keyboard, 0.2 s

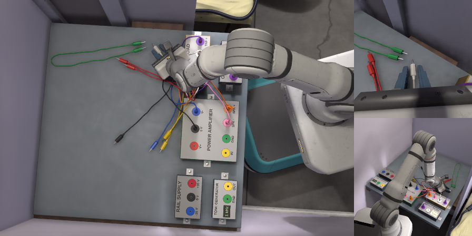R -70 1407 363, -45 70 55, 78 1 63, 21. Base. Camera 1427, -1 100 10, 100 1 0

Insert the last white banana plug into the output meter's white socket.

> f2
